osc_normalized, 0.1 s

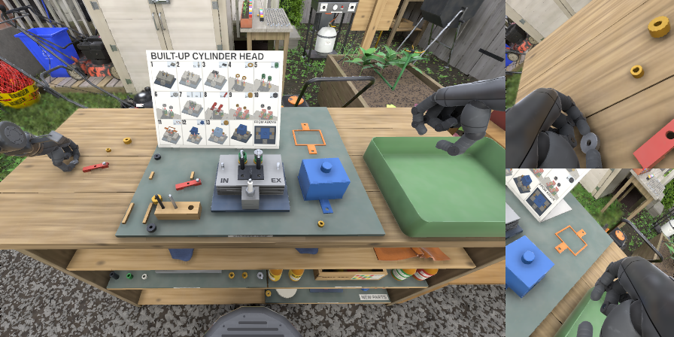R 369 -328 246, 0 -1 -100, 97 26 0, 16, tips 18 25 106, 17 68 108, 6 43 74, -10 40 66, -22 39 59. L 553 594 -4, 0 0 -100, -98 -18 0, 9, tips 18 -29 107, 18 -63 108, 6 -43 67, -10 -40 59, -21 -40 53. Base. Head 0 45. Camera 71 -1 495, 68 0 -73, 0 -100 0

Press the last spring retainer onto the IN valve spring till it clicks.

[0.000, 0.000, 0.000, 0.000, 0.000, 0.000, 0.68, 0.000, 0.000, 0.000, 0.000, 0.000, 0.000, 0.000, 0.000, 0.000, 0.000, 0.000, 0.000, 0.000, 0.000, 0.000, 0.000, 0.000, 0.011, 0.000, 0.000, 0.000, 1.00, 0.000, 0.000, 0.000, 0.000, 0.000, 0.000, 0.000, 0.000, 0.000, 0.000, 0.000, 0.000, 0.000, 0.000, 0.000, 0.000, 0.000, 0.000, 0.000, 0.000]
